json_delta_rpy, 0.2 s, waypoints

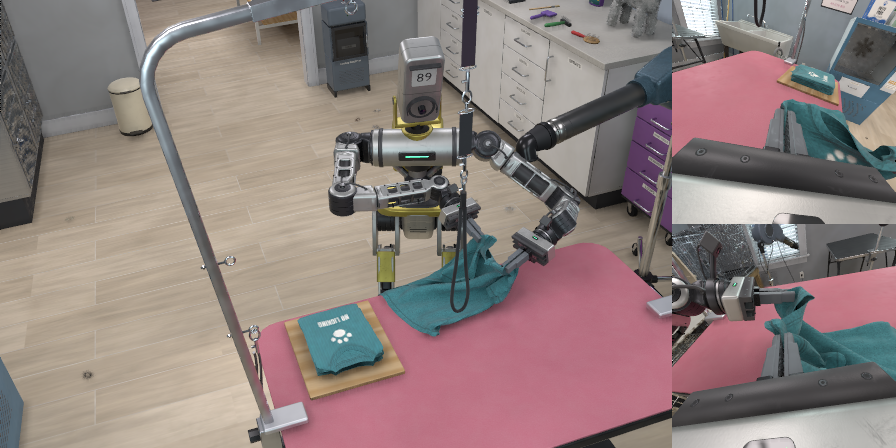R 441 179 1048, 78 55 -30, 58 -82 1, 4. L 569 246 1043, 62 -74 -25, -77 -64 0, 4. Base. Camera 2002 31 2189, -81 -13 -57, -11 99 -8

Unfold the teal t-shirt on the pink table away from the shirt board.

{"right": {"position": {"x": -0.2, "y": -0.8, "z": 0.5}, "rotation": {"roll": -0.1, "pitch": 0.1, "yaw": 0.1}, "grip": 0.00}, "left": {"position": {"x": 0.8, "y": -0.2, "z": 0.2}, "rotation": {"roll": 0.1, "pitch": 0.0, "yaw": 0.0}, "grip": 0.05}}
